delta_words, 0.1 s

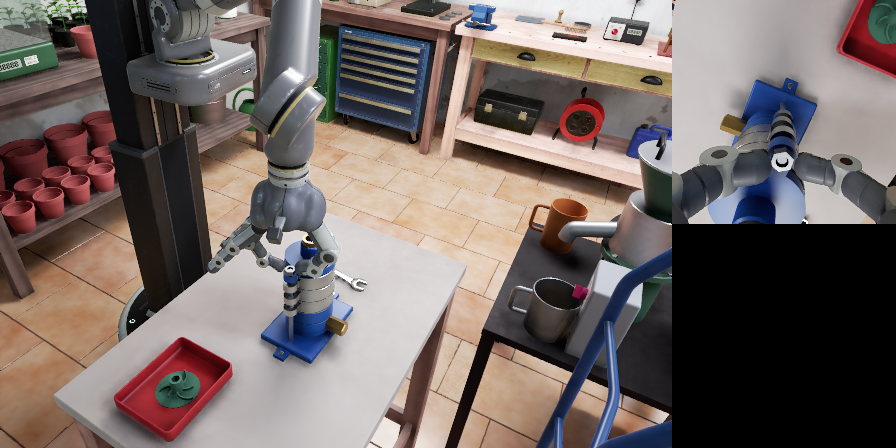R -52 528 610, 0 100 0, -98 0 19, 16, tips 0 -22 157, 30 120 161, 0 18 160, -30 120 161. Camera 713, 3 58 82, 100 -5 0

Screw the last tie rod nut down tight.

R near 1 ccw 26 close 5t500503500i500503498m500496499r500504497
